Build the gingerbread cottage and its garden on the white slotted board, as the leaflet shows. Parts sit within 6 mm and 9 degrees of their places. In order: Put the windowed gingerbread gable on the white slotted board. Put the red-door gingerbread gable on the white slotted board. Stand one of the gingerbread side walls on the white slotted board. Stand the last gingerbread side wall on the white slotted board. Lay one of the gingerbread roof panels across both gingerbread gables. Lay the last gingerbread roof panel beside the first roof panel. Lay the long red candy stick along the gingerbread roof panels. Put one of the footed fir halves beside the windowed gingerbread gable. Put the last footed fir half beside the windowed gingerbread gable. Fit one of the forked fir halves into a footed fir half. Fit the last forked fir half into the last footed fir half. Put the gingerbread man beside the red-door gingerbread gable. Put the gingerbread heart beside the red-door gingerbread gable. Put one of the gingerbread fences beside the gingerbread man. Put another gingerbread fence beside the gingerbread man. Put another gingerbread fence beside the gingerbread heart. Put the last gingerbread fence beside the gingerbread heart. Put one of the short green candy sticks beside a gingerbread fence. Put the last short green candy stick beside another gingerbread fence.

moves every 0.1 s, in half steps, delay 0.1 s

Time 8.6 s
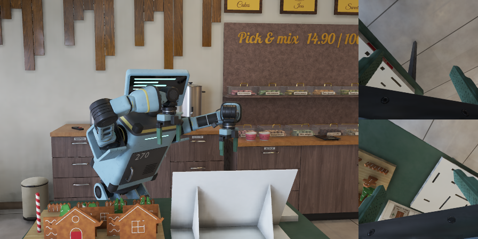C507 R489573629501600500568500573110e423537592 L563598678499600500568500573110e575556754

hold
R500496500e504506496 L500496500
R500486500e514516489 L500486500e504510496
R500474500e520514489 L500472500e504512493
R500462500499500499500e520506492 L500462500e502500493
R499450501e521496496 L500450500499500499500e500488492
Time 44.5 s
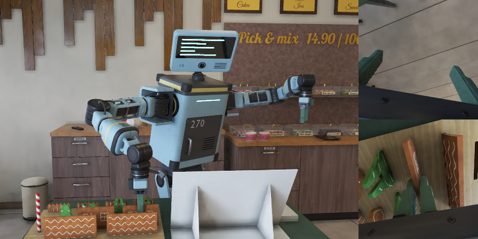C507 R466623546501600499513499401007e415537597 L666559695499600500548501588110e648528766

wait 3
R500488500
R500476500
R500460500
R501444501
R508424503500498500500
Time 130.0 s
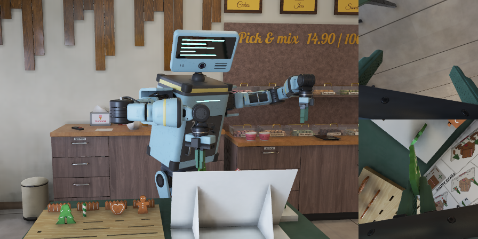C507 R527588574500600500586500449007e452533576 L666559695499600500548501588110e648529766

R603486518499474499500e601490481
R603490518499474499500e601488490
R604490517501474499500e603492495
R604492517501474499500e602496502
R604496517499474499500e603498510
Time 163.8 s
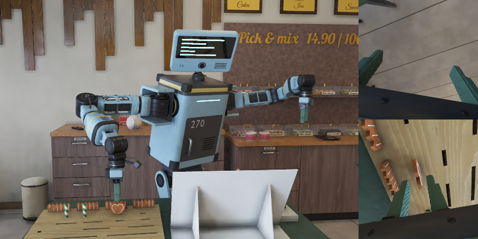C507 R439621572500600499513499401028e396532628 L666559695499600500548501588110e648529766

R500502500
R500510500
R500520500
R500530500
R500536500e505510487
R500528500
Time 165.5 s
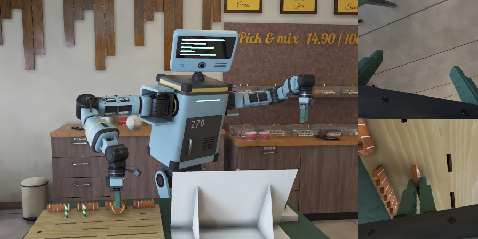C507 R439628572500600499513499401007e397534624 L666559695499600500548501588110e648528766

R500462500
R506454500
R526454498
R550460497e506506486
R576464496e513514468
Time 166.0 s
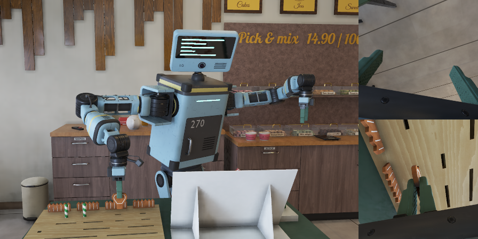C507 R445617572501600499513499401007e396533626 L666559695499600500548501588110e648529766

R593468502
R600472507
R600478512
R601480519
R600482524500502500500
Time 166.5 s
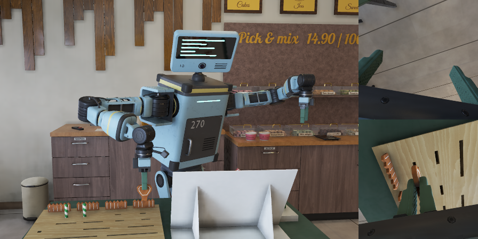C507 R472609575500600499513499401007e405535610 L666559695499600500548501588110e648529766

R598484528
R598484531
R598486536
R595490542
R592492547501502499500e582498438
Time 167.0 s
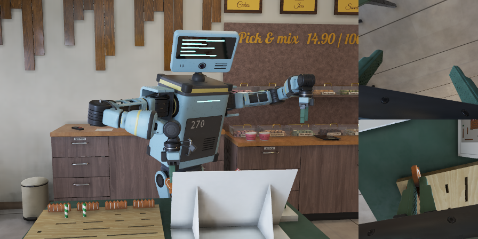C507 R499605584500600499512499401007e423538591 L666559695499600500548501588110e648529766

R591494552e589498443
R588494552e595504448
R585500560500500500500e602508453
R582502563e606508460
R579506566499502499500e608510469
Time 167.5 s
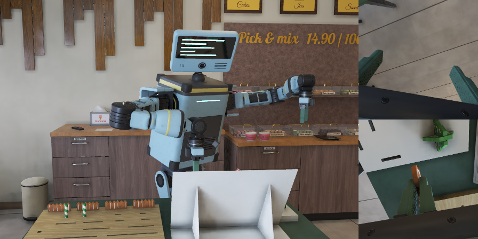C507 R523605600500600499511499401007e450538577 L666559695499600500548501588110e648529766

R576512571e614516477
R572518572e612520487
R563530572e605528497
R549542563e588534505
R529554542e554538507
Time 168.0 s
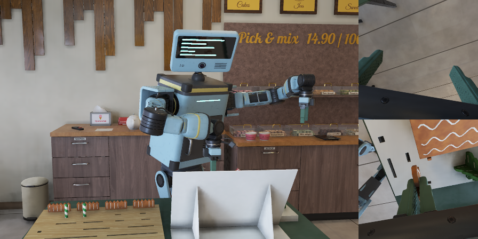C507 R542612620500600499510499400007e480545574 L666559695499600500548501588110e648529766

R512558519501500499500e522536506
R503548506e506526506
R500532500e500516503
R499516499
R500506500
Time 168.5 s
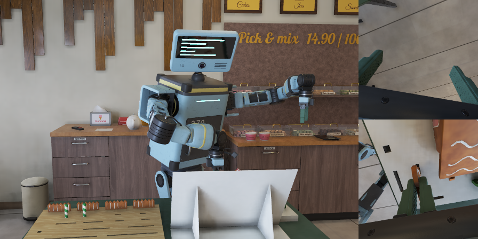C507 R543623622501600500510500400007e483551575 L666559695499600500548501588110e648529766

hold
hold
hold
R500502500
R500506500
R500510500
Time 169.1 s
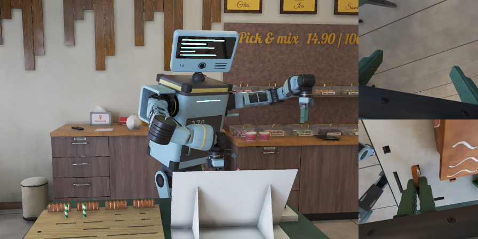C507 R543623622501600500510500400007e483552576 L666559695499600500548501588110e648529766

R500510500
R500510500
R500512500
R500512500
R500510500
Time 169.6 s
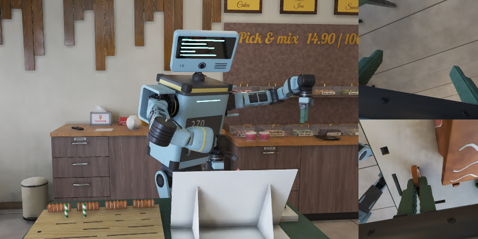C507 R543626622501600500510500400007e483553576 L666559695499600500548501588110e648529766

R500510500
R500512500
R500512500500500500509
hold
hold
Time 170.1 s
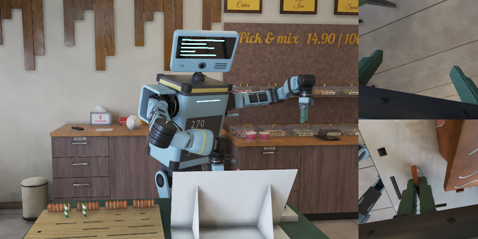C507 R543629622501600500510500400016e483555576 L666559695499600500548501588110e648529766

R500500500
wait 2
R500488500
R500472500
R500448500
R499430499
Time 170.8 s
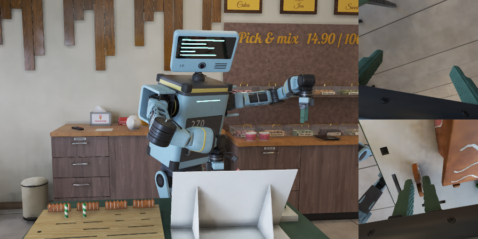C507 R543623622501600500510500400016e483552576 L666559695499600500548501588110e648529766

R500428494
R496440487e490460493
R485458464e465464492
R473472437500500500512
R459484420
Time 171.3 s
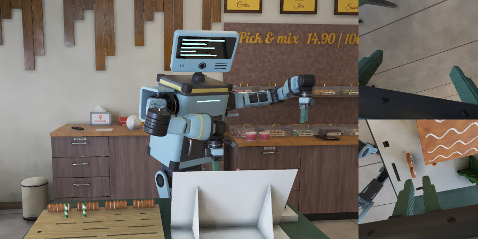C507 R540608614501600499510499400018e474542574 L666559695499600500548501588110e648529766

R448492414
R440496417
R431500422499498501500
R422506430
R417508439e404486533
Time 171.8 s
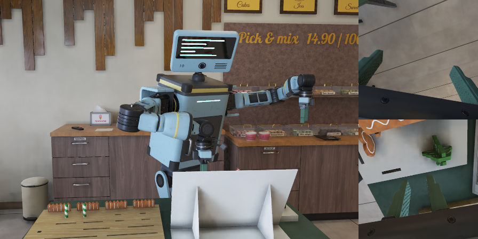C507 R523608592501600499511499401028e447540578 L666559695499600500548501588110e648529766

R409510451
R406512462500498500500
R399516475
R398516486
R400520499
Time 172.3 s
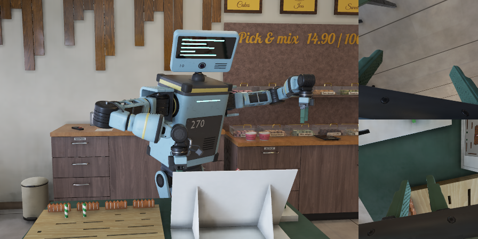C507 R496611582501600499512499401028e420538593 L666559695499600500548501588110e648529766

R399522510
R399524519500498500500
R406526526
R416530531e450488575
R430532531e465490561
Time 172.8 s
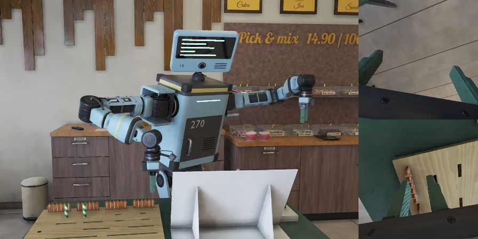C507 R469619588501600499513499401028e402534614 L666559695499600500548501588110e648529766

R458530523e482494534
R481526512
R496516501
hold
hold
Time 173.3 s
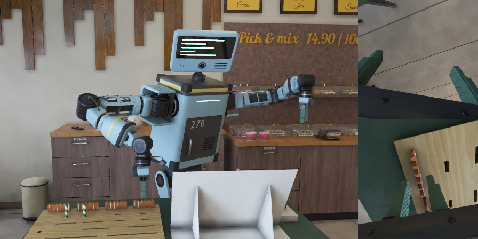C507 R463624591501600499513499401028e400533618 L666559695499600500548501588110e648529766

hold
R500510500
R500522500
R500534500
R500538500
R500530500
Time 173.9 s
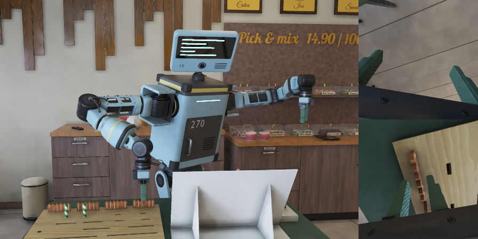C507 R463630591501600499513499401028e402534614 L666559695499600500548501588110e648529766

R500518500
R500508500
hold
hold
R500500500500500500480
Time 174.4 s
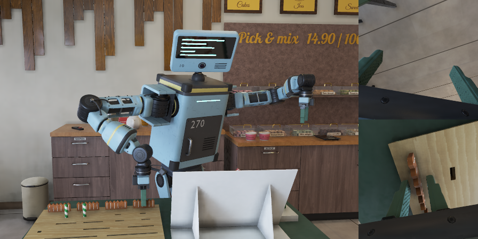C507 R463633591501600499513499401028e403534613 L666559695499600500548501588110e648529766

hold
hold
hold
hold
hold
R500488500
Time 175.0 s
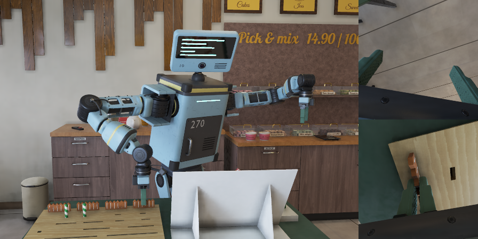C507 R463633591501600499513499401007e403534613 L666559695499600500548501588110e648529766

R500474500
R501458501
R504446499e485498528
R521430491500496500500
R541422483501492501500
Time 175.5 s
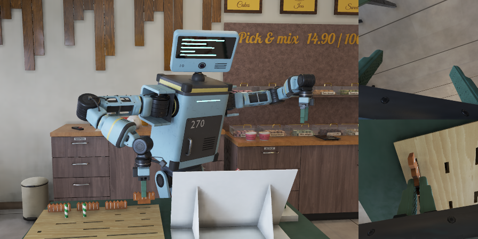C507 R465620590501600499514499401007e400533618 L666559695499600500548501588110e648529766

R560424479501484501500
R573428478500478500500
R581432478500476500500
R584438481500474500500
R587444484500472500500
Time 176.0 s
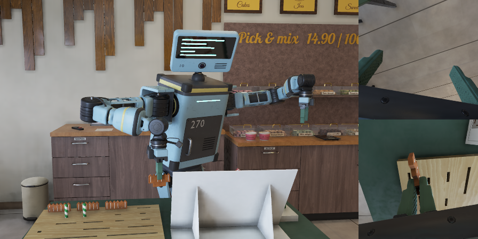C507 R485600585501600499533499406007e410535603 L666559695499600500548501588110e648529766

R592446487500470500500
R596452488500470500500
R598458492500472500500e589490431
R599462497500472500500
R599468500500472500500
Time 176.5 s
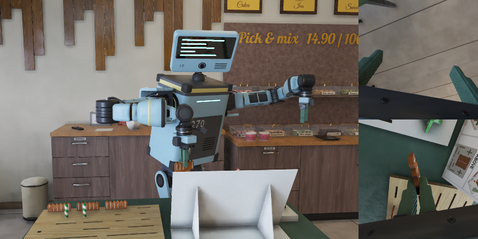C507 R511587582500600499558499418007e433533584 L666559695499600500548501588110e648529766

R603474507500472500500
R604480511500472500500
R603488512500472500500
R604494517501472499500
R604500522500472497500e605494488
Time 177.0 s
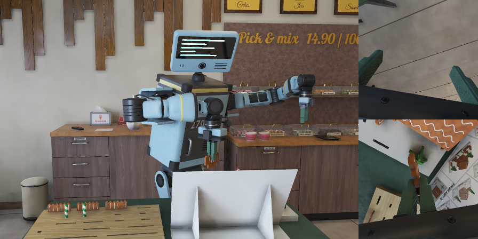C507 R540583586500600500577500437007e463532574 L666559695499600500548501588110e648529766

R603506526499472499500e603494495
R601512531499472499500e605500502
R598520536500472500500
R595526539500472500500
R592532542500472497500
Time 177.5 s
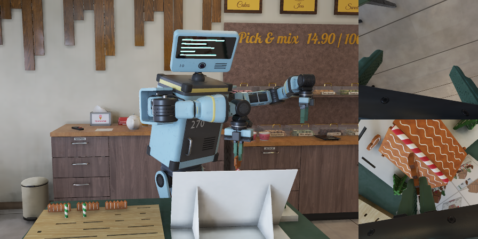C507 R568587595500600500592500460007e492533575 L666559695499600500548501588110e648529766

R588538543500472497500
R584542544500472500500
R579546549500470500500
R578552550500470497500
R572558550500472497500
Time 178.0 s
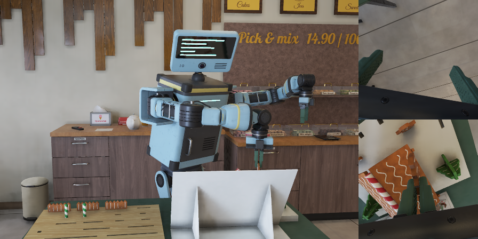C507 R591599608500600501599500487007e516540585 L666559695499600500548501588110e648529766

R568564551499472499500
R561568552499476499500
R555572549500480500500
R544572541500486500500
R533572535500492497500
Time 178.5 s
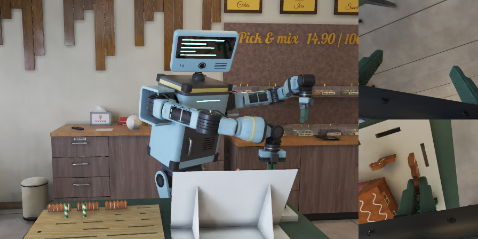C507 R607617622499600501600500508007e534550601 L666559695499600500548501588110e648529766

R518556519500496497500
R504536504
R500516497
R500506500
hold
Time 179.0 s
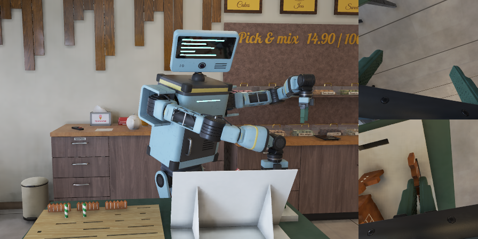C507 R609626624501600501600499509007e536555605 L666559695499600500548501588110e648529766

hold
hold
R500502500
R500506500
R500508500
R500506500
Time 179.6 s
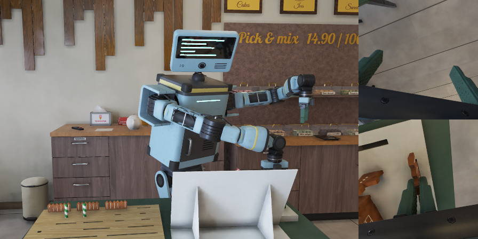C507 R609627625501600501600499509007e536555605 L666559695499600500548501588110e648529766

R499508501
R499510501
R500510500
R501510499
R500512500
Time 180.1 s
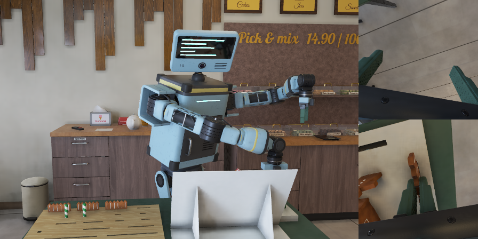C507 R609630625501600501600499509007e536557606 L666559695499600500548501588110e648529766

R500512500
R500510500500500500509
hold
hold
hold
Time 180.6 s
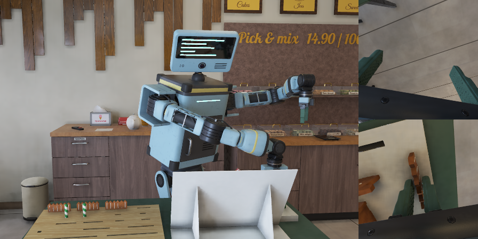C507 R609632625501600501600499509016e536558606 L666559695499600500548501588110e648529766

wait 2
R500488500
R500472500
R497450497
R489432494500502500500
R471422481500506500500
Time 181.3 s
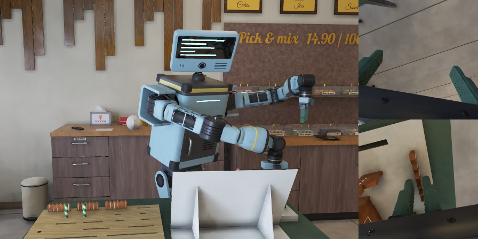C507 R609624624501600500600499509016e535552602 L666559695499600500548501588110e648529766

R450422468500510500513
R433428462500516500500
R426436460501520501500
R420442460500524503500
R417448460500526503500e422464450
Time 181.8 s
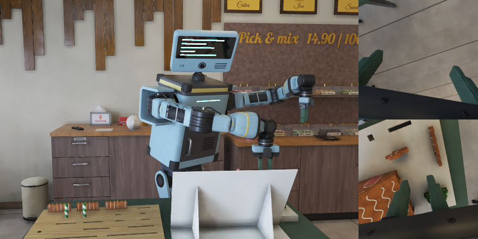C507 R593604615501600500600499495029e518542586 L666559695499600500548501588110e648529766

R412452460501526501500
R409458460501526501500
R406464462501526501500
R405466464501528501500
R403472465500528503500
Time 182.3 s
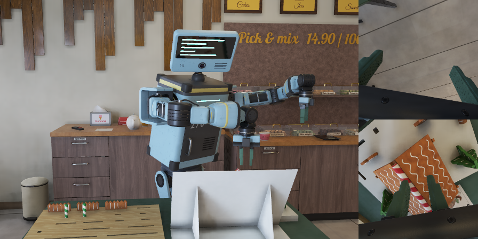C507 R568592604501600500596499471029e492535575 L666559695499600500548501588110e648529766

R402476467499526501500
R399480469500526500500
R396484469501526501500e390488500
R396490472501526501500
R397494474501526501500
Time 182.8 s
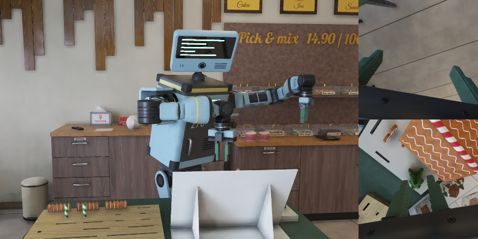C507 R541586595501600500585499448029e462532574 L666559695499600500548501588110e648529766

R397500476500526503500
R396502478500528503500
R396506481500526500500
R396510483500526500500
R396516486500526500500
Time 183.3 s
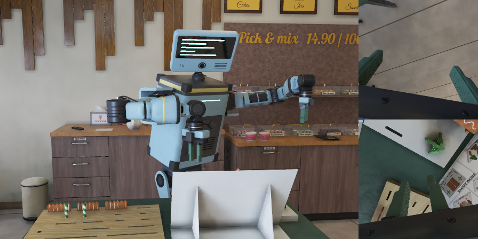C507 R512587589501600499570499428029e431534585 L666559695499600500548501588110e648529766

R396520486500526503500
R398524489500526503500
R397526490500526500500
R400530493500526500500e426504590
R400534496500526500500
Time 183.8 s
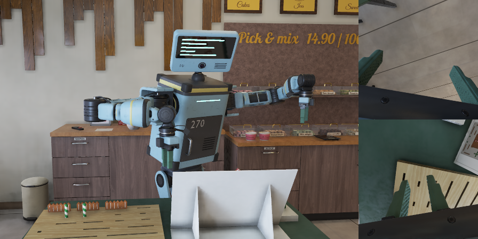C507 R483593585501600499549499413029e406535608 L666559695499600500548501588110e648529766

R402540496500526500500
R404542501499526501500
R405548502499526501500e464494584
R407550503500526500500e473496576
R411554505500522500500e480496566
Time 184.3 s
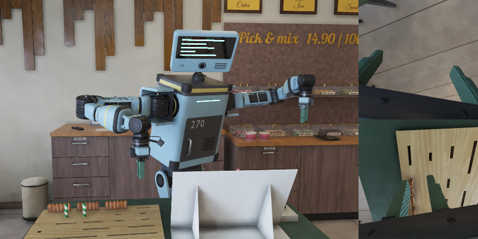C507 R456605585501600499526499403029e394533632 L666559695499600500548501588110e648529766

R415558506500518500500e486494555
R423562510500514500500e492498541
R438556510499508501500e495500527
R462544506e498502510
R484532504e501506499
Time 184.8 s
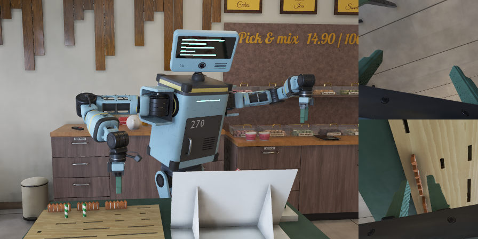C507 R436621587500600499513499401029e391533642 L666559695499600500548501588110e648528766

R497516500500500500500e502504496
hold
hold
hold
R500510500
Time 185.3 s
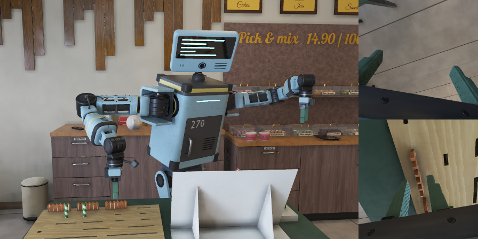C507 R435624587500600499513499401029e392533642 L666559695499600500548501588110e648529766

R500522500
R499534501
R500538500
R500530500
R500518500
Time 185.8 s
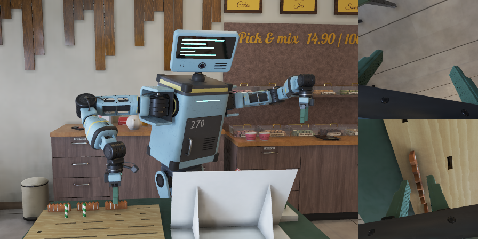C507 R435632587500600499513499401029e393534637 L666559695499600500548501588110e648529766

R500508500
hold
hold
R500500500500500500479
hold
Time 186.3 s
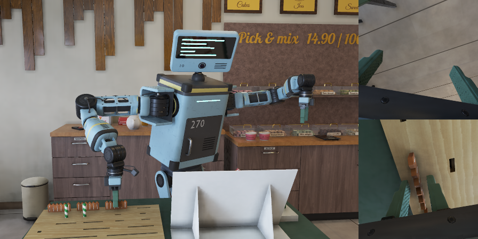C507 R435633587500600499513499401027e393534636 L666559695499600500548501588110e648529766

hold
hold
hold
hold
R500488500
R500474500e497500517
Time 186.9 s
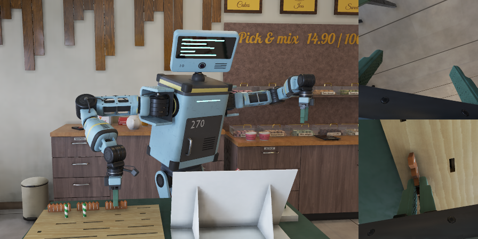C507 R435632587500600499513499401007e393534637 L666559695499600500548501588110e648529766

R501460501e495498524
R507454499e497492517
R528466495e502498493
R555482489e509508463
R582490485e518514435
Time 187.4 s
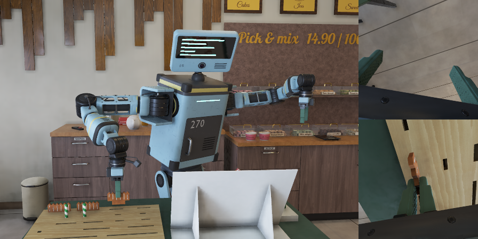C507 R441623586500600499513499401007e393534637 L666559695499600500548501588110e648529766

R601492484e526516417
R609490487
R611488491
R609482495501502499500
R608478500
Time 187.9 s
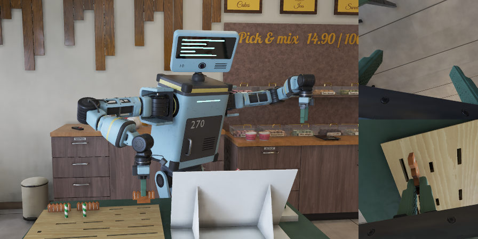C507 R470620583501600499512499401007e403537612 L666559695499600500548501588110e648529766

R605472505
R606468510
R603464518500502500500
R599460522
R596456528e584486437
